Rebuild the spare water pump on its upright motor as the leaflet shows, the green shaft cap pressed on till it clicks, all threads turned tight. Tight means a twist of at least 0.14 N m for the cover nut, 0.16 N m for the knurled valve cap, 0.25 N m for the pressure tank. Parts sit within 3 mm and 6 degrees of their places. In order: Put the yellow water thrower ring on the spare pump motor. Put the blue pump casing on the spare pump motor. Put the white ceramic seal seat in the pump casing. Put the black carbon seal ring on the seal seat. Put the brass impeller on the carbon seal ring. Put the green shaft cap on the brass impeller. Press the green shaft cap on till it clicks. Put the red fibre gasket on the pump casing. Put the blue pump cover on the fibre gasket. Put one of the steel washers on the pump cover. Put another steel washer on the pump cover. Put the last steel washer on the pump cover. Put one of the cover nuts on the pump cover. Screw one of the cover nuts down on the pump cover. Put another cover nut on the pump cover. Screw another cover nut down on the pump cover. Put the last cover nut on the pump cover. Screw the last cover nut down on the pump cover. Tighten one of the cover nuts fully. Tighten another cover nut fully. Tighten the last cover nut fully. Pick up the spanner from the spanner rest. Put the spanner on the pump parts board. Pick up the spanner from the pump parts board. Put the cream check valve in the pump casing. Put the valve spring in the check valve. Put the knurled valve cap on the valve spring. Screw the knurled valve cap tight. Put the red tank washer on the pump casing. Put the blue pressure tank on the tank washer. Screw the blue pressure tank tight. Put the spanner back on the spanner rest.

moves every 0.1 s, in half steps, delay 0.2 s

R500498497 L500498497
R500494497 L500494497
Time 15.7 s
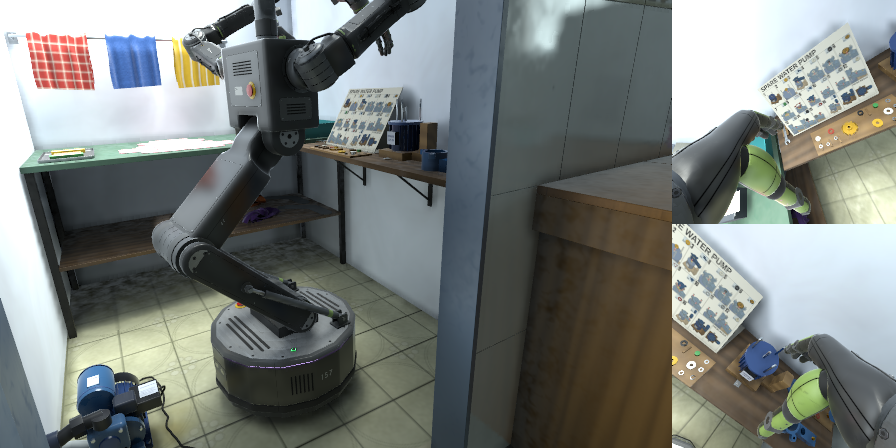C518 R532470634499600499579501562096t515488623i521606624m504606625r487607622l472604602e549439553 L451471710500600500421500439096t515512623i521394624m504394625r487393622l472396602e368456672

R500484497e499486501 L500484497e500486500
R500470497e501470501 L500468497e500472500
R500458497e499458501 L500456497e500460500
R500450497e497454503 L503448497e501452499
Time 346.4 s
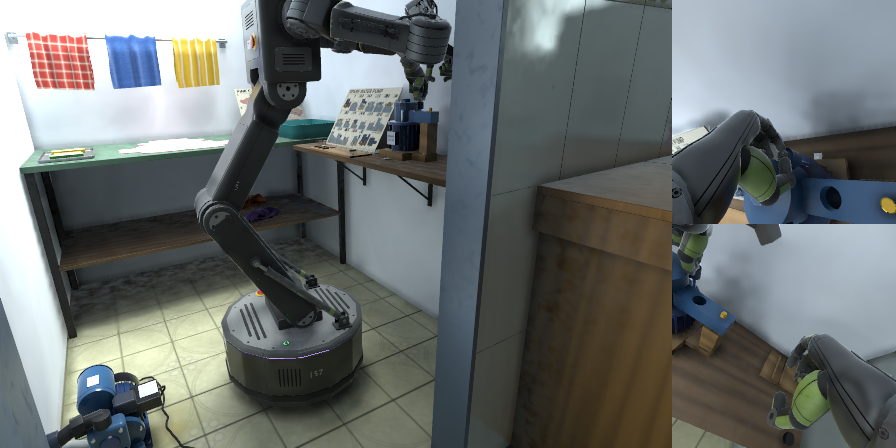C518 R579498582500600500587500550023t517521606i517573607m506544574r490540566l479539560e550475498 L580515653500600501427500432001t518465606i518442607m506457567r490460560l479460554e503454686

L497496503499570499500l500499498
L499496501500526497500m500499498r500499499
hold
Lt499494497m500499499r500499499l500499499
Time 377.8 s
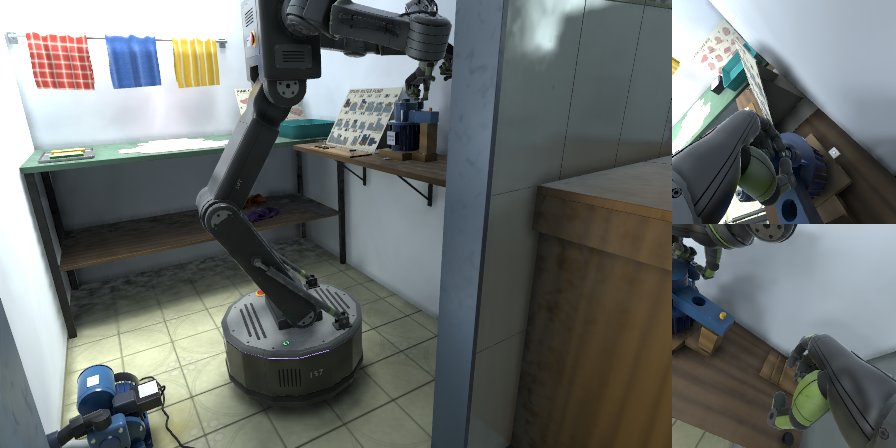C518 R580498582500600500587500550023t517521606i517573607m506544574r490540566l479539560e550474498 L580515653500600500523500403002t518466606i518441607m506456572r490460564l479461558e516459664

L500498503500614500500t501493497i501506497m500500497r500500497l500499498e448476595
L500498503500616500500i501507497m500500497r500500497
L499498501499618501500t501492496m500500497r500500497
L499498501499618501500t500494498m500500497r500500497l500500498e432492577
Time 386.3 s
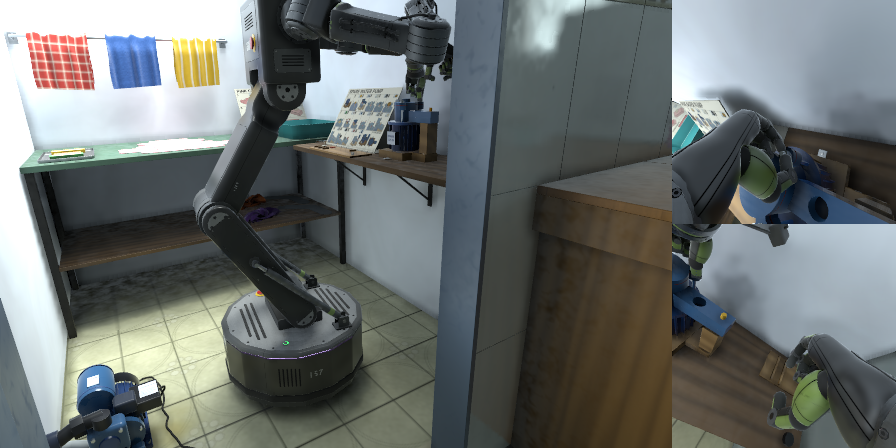C518 R579498582500600500587500550023t517521606i517573607m506544574r490540566l479539560e550476499 L579515654501600500462501408000t521463605i519443607m506456568r490460560l479460555e509455679

Lt497503499i499497499
hold
hold
Lt497504500
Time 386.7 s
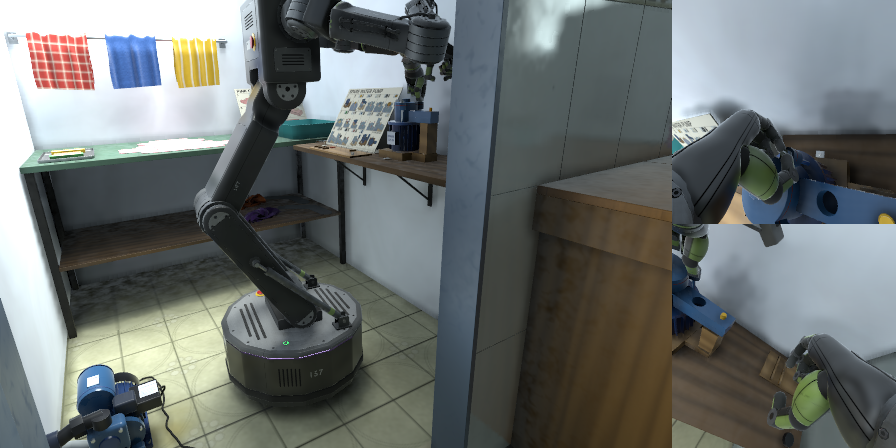C518 R580498582500600500587500550023t517521606i517573607m506544574r490540566l479539560e550475498 L579516654500600500455500410000t522463605i519442606m506456569r490460562l479460556e508455679

hold
L494494500500496500500t500503501
L496496501500476500500t500501501i500499500
L497500500499464499500t498497502i500502502m500500505r500500504l500501503
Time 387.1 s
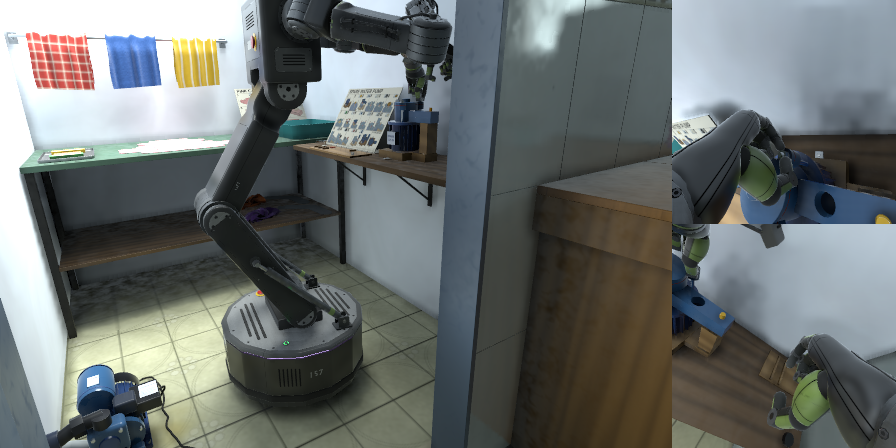C518 R580498582500600500587500550023t517521606i517573607m506544574r490540566l479539560e550475498 L580515653499600500456500410004t519467605i518440606m506456570r490460562l479460556e509455679

L497504500501476499500t498496500i500503500m500500504r500500503
L499506501500492500500t500489496i502509496m500500501r500499500l500500501
Lt502485492i503514491m500500497r500500497l501500497
L496506504500510500500t502484492i503515491r500500497l501499497
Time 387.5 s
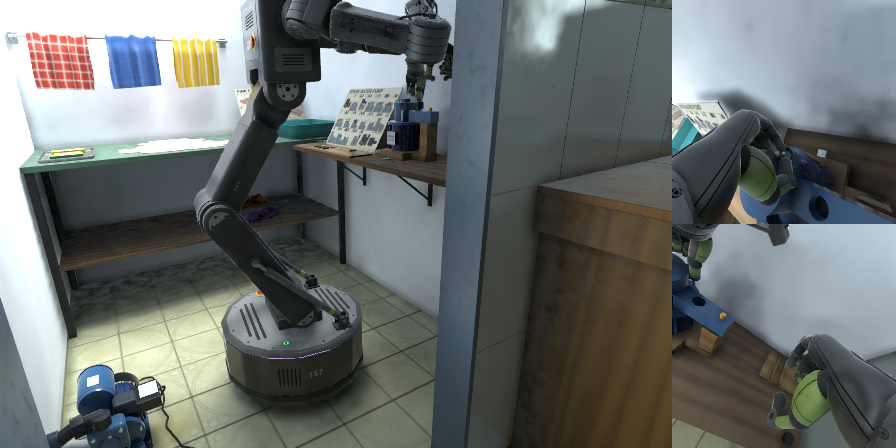C518 R580498582500600500587500550023t517521606i517573607m506544574r490540566l479539560e550475498 L580515653500600501472501404002t518465605i518440607m507457573r490460565l479461559e511456675

L497502503500534500500i502513493m500500497r500500497
L498502504500556500500i502511495m500500497r500500497l500500498
L498502504500564500500t501488494i501510495m500500497l500500498
L498502504500566500500t501490494i502509495m500500497r500499497l500500498
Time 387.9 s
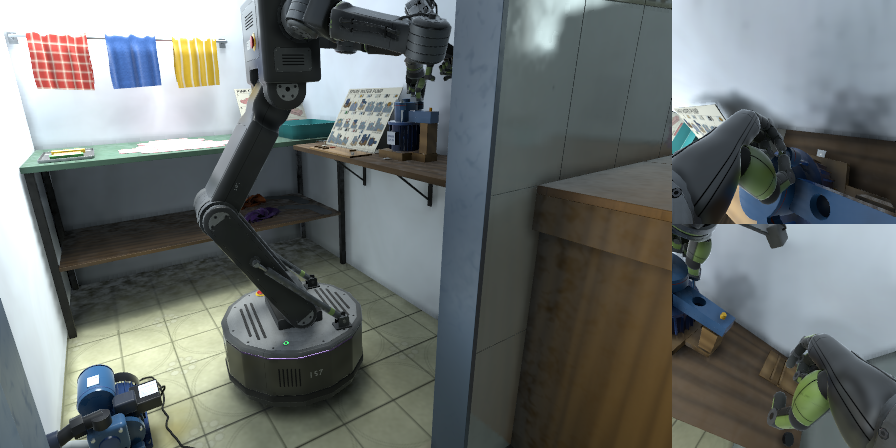C518 R579498582500600500587500550023t517521606i517573607m506544574r490540566l479539560e550475499 L579516653500600500458500409000t518462605i519444606m507456570r490459561l479460556e508455680

L500502503500568500500t500492496i501507497m500500497l500499498e463494546
L499502501500560500500t500495498i501505498m500500497r500499498l500499498
L499502501500536500500i501504499m500500497r500499498l500499498
Lt499497499i500503499m500499498
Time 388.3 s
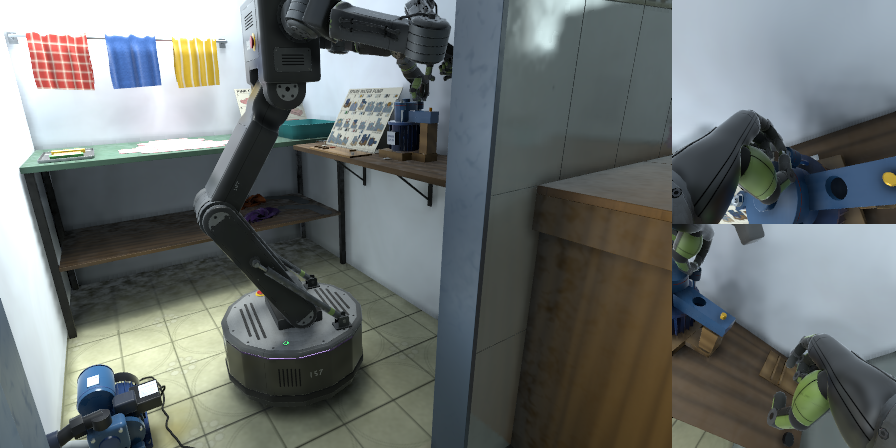C518 R579498582500600500587500550023t517521606i517573607m506544574r490540566l479539560e550475498 L580516654500600500421500439000t519462605i519444606m507456566r490458558l479460553e500454689

Lt499498500i500502500r500499499l500499499
Lt499499500i500501500m500499500l500499500
Lm500500501r500500501l500500501
Lt500499500l500501500
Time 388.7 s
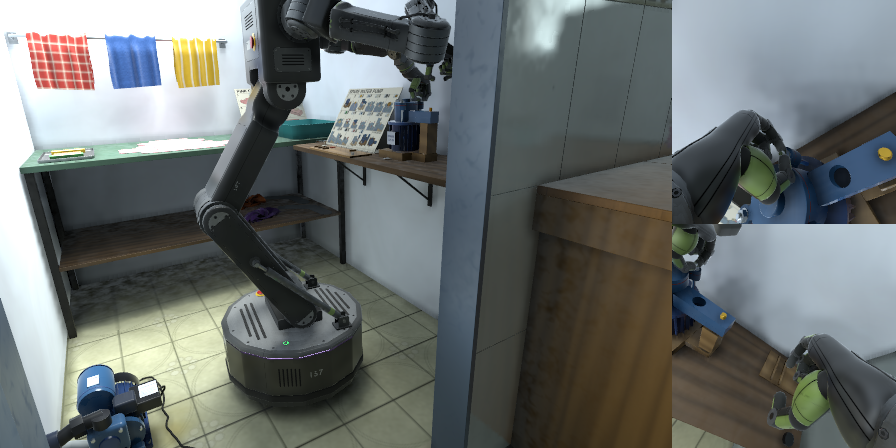C518 R579498582500600500587500550023t517521606i517573607m506544574r490540566l479539560e550475498 L580516654501600500415500447000t518462605i519444607m507456563r490457556l479459551e499454690

Lt501501500i500498500l500501500
Lt501507501i499492501m500501503r500501503l501501502
Lt500508501i499492501m500501506r500501505l501501505
Li499494501r500501505l501502505
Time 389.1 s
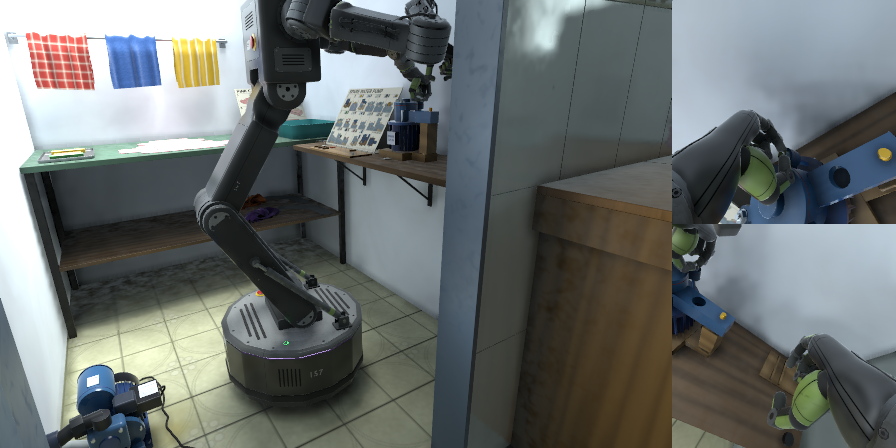C518 R580498582500600500587500550023t517521606i517573607m506544574r490540566l479539560e550475498 L580516654501600500415500447000t518463605i519443606m507456564r490458557l478460552e499454690

Lm499500506r500501505l501501505
Lm499500504r500501504
Lt499502502m500500504
Ll500500501
